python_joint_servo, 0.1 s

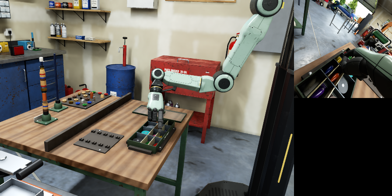R joints -3 14 82 40 -96 -87, 529 160 49, 0 5 -100, -9 99 5, 0, tips 42 93 113, 37 132 145, 7 48 77, -14 45 71. Torso joints 703. Base. Camera 396 1270 562, 16 -93 -32, -98 -19 5
arm.servo_j([-0.058, 0.251, 1.429, 0.701, -1.672, -1.525])
arm.gripper.move(0.000)
arm.move_thumb(0.042, 0.093, 0.113)
arm.move_index(0.037, 0.132, 0.145)
arm.move_middle(0.007, 0.048, 0.077)
arm.move_ring(-0.014, 0.045, 0.071)
torso.move(0.703)
base.move(0.000, 0.000, 0.000)

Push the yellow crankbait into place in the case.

arm.servo_j([-0.058, 0.251, 1.382, 0.699, -1.635, -1.556])
